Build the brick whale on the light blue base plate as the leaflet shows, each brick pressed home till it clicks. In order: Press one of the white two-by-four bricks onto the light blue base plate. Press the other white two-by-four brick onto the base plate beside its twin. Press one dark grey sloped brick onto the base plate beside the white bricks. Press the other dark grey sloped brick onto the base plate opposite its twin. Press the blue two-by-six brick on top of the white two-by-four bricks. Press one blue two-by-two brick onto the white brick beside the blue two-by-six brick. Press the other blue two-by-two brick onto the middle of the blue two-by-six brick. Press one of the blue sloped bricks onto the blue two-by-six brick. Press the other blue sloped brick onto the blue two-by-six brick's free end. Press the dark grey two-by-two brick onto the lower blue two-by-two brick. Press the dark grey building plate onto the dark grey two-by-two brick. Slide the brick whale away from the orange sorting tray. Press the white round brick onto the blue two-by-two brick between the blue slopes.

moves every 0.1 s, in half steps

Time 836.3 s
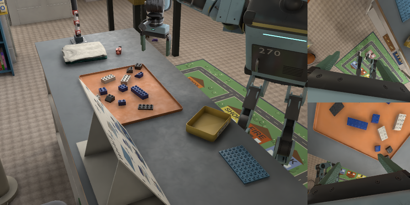C534 R500659586500600501411500545110e519606661 L652643491501600500410500545110e727600489

R500500500500500500460
R493504500500500500460
R482510502500498500460
R459524506500494500460
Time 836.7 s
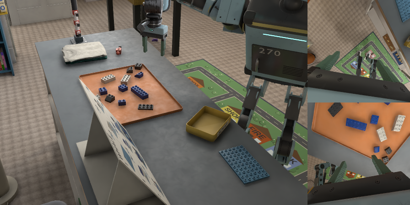C534 R497660586500600501410500544068e519606661 L652643491501600500410500545110e727600489

R434538507500490500469
R415548509500484500500
R405554510500480500500
R402558512499480502500
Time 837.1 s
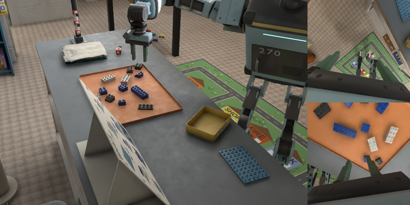C534 R479671589501600501405500533044e515612657 L652643491501600500410500545110e727600489

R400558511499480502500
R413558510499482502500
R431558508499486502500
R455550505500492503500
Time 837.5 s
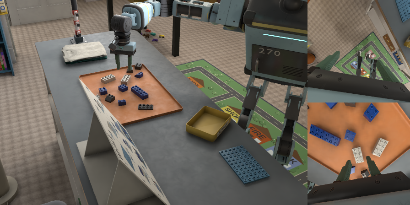C534 R462683591501600500402501521044e511624651 L652643491501600500410500545110e727600489

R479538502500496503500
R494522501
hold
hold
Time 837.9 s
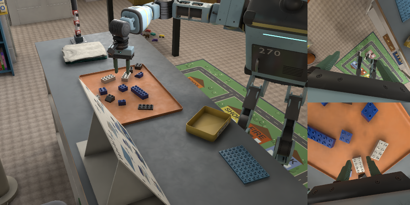C534 R461687591500600500402500520044e510626650 L652643491501600500410500544110e727600489

hold
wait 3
R504500505
R507500515
R511500527500498500500
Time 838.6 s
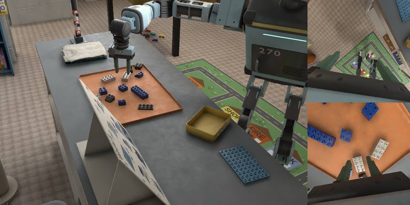C534 R462687592500600500402500520044e511624652 L652643491501600500410500545110e727600489

R515500535
R514500529498496499500
R510500521
hold
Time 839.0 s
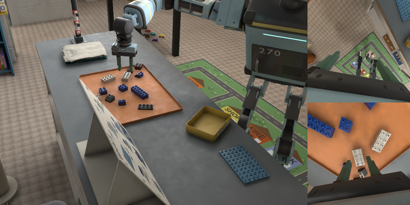C534 R464687599500600499402500518044e514614655 L652643491501600500410500545110e727600489

hold
R500500500
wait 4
R500508500
R500520500
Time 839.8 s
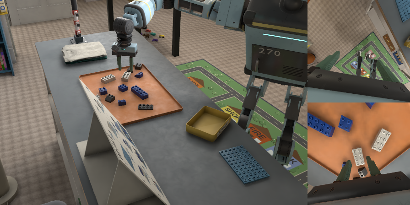C534 R464688599500600499402500518044e514614656 L652643491501600500410500545110e727600489

R502532501503500500500
R500536500
R500532500500500500500
R500524500
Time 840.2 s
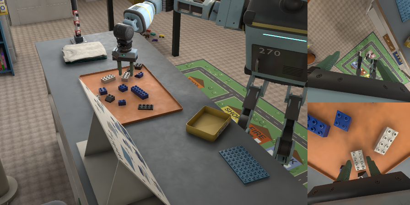C534 R465695599500600500402500518044e513617654 L652643491501600500410500545110e727600489

R500514500
R500508500
hold
hold
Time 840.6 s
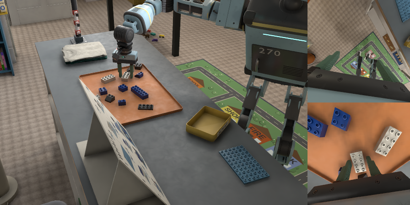C534 R465697599500600500402500518044e513618654 L652643491501600500410500545110e727600489

R500500500500500500460
R500500500500500500460
R500500500500500500464
hold
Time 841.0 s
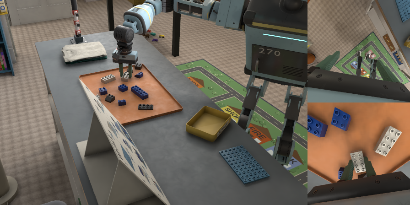C534 R465697599500600500402500518030e513618654 L652643491501600500410500545110e727600489

hold
hold
R500486500
R501470498
R507442493500498500500
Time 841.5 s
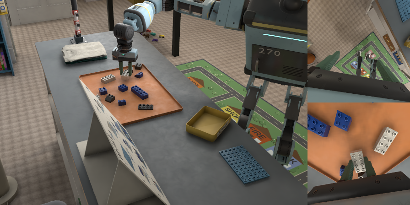C534 R465693599500600500402500518030e513617655 L652643491501600500410500545110e727600489

R517422483500496500500
R528422453500494500500
R537436426500490500500
R541464407500490500500
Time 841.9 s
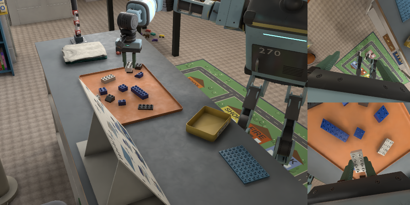C534 R471677587500600500401500512030e512617654 L652643491501600500410500544110e727600489

R540488397500490500500e469638429
R542504388501490498500e473642398
R544504377500490500500
R548502375500488500500e489560383
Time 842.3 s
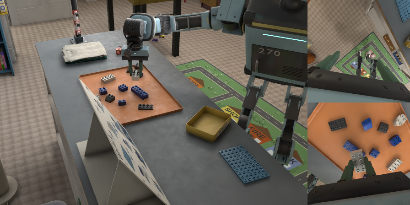C534 R480677563500600500400500505030e507644634 L652643491501600500410501545110e727600489

R550502376500486500500e492518392
R554502381500486500500e494492403
R561502384498486499500e499480411
R571502391497488500500e502476416
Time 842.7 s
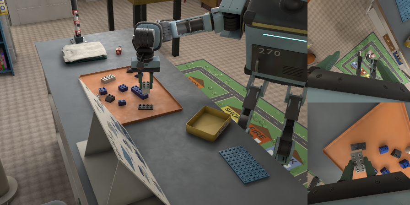C534 R493677537501600501400501495030e506644612 L652643491501600500410500544110e727600489

R578502398499490502500e510486416
R588504405500490500500e515492415
R595502410498490499500e520494419
R599502418498490499500e526498418
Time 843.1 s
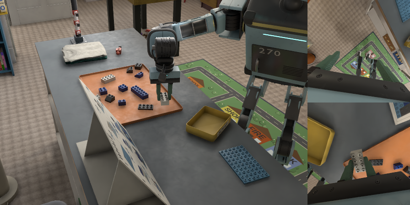C534 R512678517500600500401500487030e509641594 L652643491501600500410500545110e727600489

R603504423500488500500e529492420
R608504426500488500500e533488421
R610502430498488499500e539494423
R612504437498486499500e545502424
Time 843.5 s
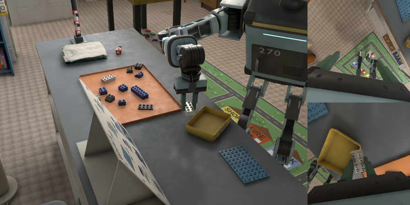C534 R535679502500600500402500478030e516640577 L652643491501600500410500544110e727600489

R613504440500486500500e551504426
R615504444500488500500e557502425
R618502446500490500500e562500429
R620504450500490500500e570502432
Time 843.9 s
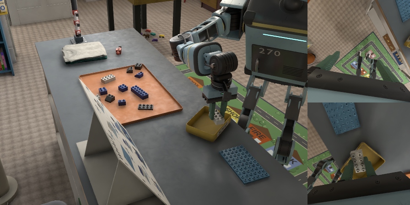C534 R560680490500600500405500470030e528640561 L652643491501600500410500545110e727600489

R619502451498490499500e573496434
R610502457498490499500
R596502464500492500500
R570502473
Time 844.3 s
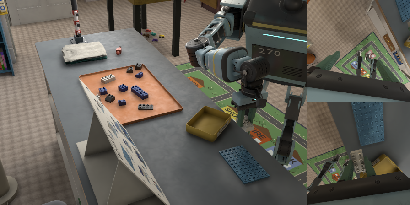C534 R582680481500600501407500464030e544640548 L652643491501600500410500545110e727600489

R544502482
R522502493498498499500
R508500499
R500500500
hold
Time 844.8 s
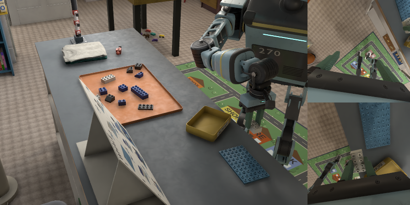C534 R586680480500600500407500463030e549639546 L652643491501600500410500545110e727600489

hold
B507499500
B521497499
B536495498
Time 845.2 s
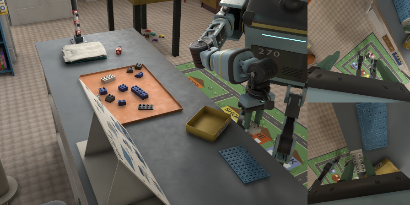C534 R584679476500600499407499463030e547639543 L649643487500600500411500545110e725600486

B547493497
B549493497
B543494498
R503498502500500500500 B529496499
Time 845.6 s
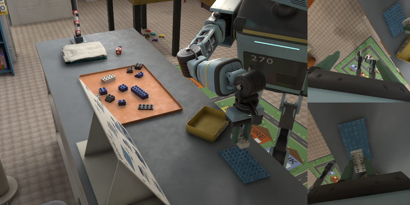C534 R570681459500600500407500464030e535639528 L636644470501600501411500545110e713600469

B513498499
R504496505
hold
hold
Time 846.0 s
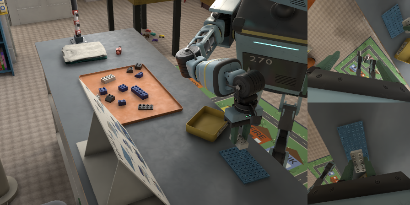C534 R570680459500600500407500464030e533639525 L636643469501600500411500545110e711600466

hold
hold
hold
hold
R502512501
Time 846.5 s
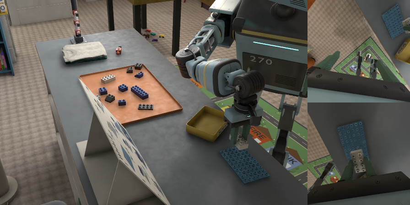C534 R570680459500600500407500464030e533639525 L635643469501600500411500545110e711600466

R502526504
R501542503
R499550502
R500546500
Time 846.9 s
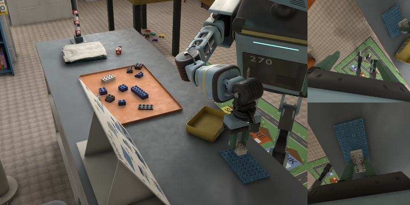C534 R570688459500600500407500464030e533644526 L635643469501600500411500545110e711600466

R500532500
R500516500
hold
R500500500
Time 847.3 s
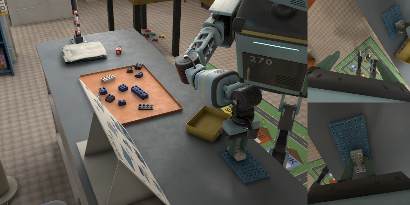C534 R570693459500600500407500464030e533646526 L635643469501600500411500545110e711600466

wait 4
R509504501
R517508504
R513510502
R504508501
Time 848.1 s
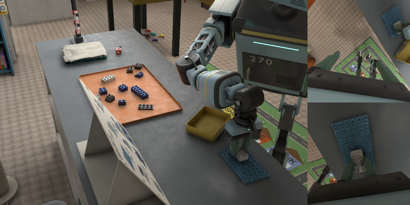C534 R572694460500600500407500464030e534647526 L635643469501600500411500545110e711600466

R500508500
R499508502
R500514500
R500520500
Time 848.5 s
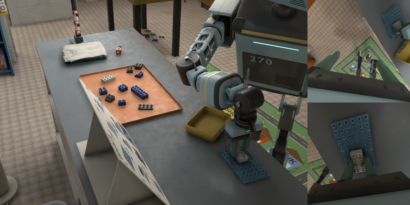C534 R572695460500600500407500464030e534648526 L635643469501600500411500545110e711600466

R500530500
R500538500
R499540502
R499538502
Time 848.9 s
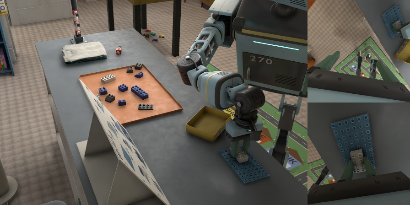C534 R572695460499600499407498464030e535648526 L635643470500600500411500545110e711600466

R499526502
R500514500
R500510500
hold
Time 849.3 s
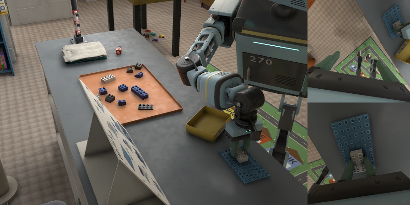C534 R572695460500600500407499464030e534648526 L635643469501600500411500545110e711600466

hold
R497502501
R497494501501502498500
hold
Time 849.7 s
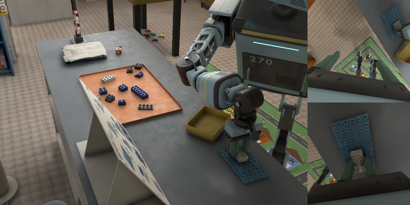C534 R572695460500600500406500465030e534648526 L635643469501600500411500545110e711600466

hold
hold
R500502500
R500506500
R500508500
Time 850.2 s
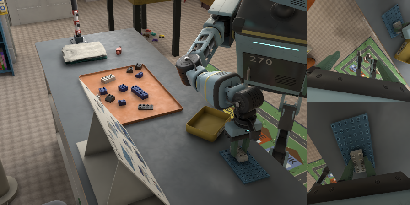C534 R572695460500600500406500465030e534648526 L635643469501600500411500545110e711600466

R500512500
R500518500e499502502
R500528500
R500536500
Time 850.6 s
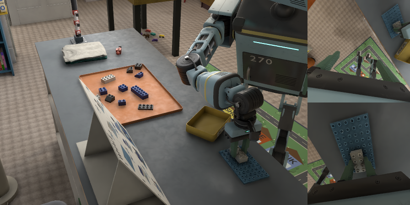C534 R572695460500600500406500465030e534648526 L635643469501600500411500545110e711600466

R500538500
R500530500
R500516500
R500504500
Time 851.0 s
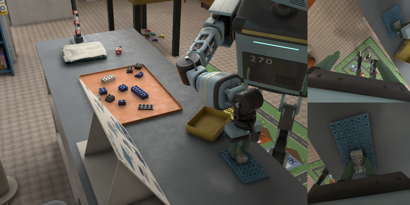C534 R572696460500600499406500465030e534648527 L635643469501600500411500545110e711600466

R500502500
hold
hold
R499500502502500501513
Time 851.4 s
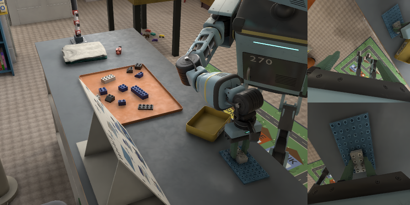C534 R572696459500600499406500465030e534648527 L635643469501600500411500545110e711600466

hold
R500500500
hold
R500492500
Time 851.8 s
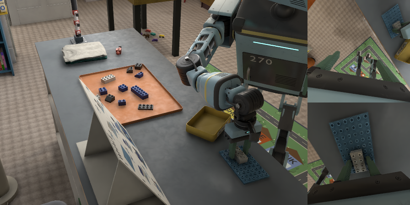C534 R572696460500600500406500465043e534648526 L635643469501600500411500545110e711600466

R500480500
R495458507500502500500
R488432514500506500500
R470420530500510500500e458460515
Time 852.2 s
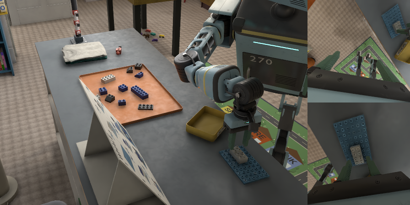C534 R570685462500600500405500468043e532645527 L635643469501600500411500545110e711600466

R450428553500516500500e430450535
R429450572500518500500e409448559
R417476586501518498500e403468579
R410494593501520498500
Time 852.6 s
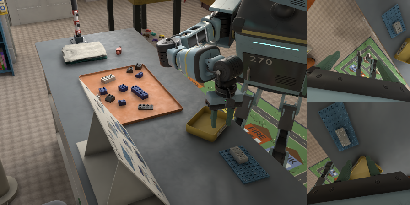C534 R555676477500600499402500480043e515635538 L635643469501600500411500545110e711600466

R409502595503522499500
R409502595503522499500
R409502595503524499500
R409502595500524500500e444496614
